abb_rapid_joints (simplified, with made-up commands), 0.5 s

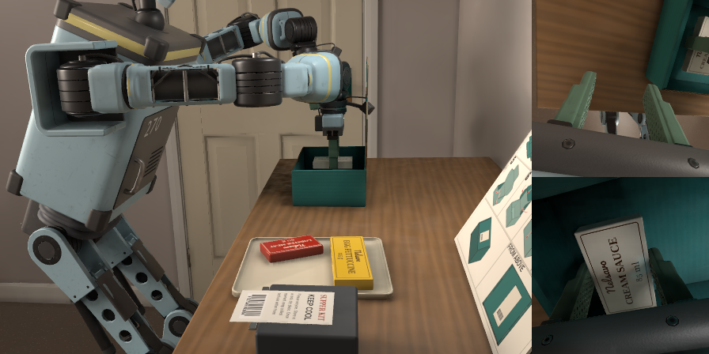R joints 115 -3 -94 67 -89 87 -109, 525 73 63, 0 0 -100, -1 -100 0, 55. L joints 145 59 -110 118 103 -74 55, 467 247 178, 17 -17 -97, -5 -98 17, 50. Torso joints 420. Base. Camera 584 -1270 390, -17 95 -26, 99 16 -5
T_ROB_R: MoveAbsJ [115.0,-3.1,-93.6,66.7,-89.1,86.8,-109.5], v10, fine, tool0;
T_ROB_R: g_MoveTo 54.6;
T_ROB_L: MoveAbsJ [145.1,59.0,-110.0,118.0,103.1,-74.3,54.7], v10, fine, tool0;
T_ROB_L: g_MoveTo 49.6;
Set_torso [419.6];
Set_base [0.0,0.0,0.0];

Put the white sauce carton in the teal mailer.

T_ROB_R: MoveAbsJ [110.8,-3.2,-96.2,66.2,-92.0,82.9,-109.6], v100, fine, tool0;
T_ROB_R: g_MoveTo 50.9;
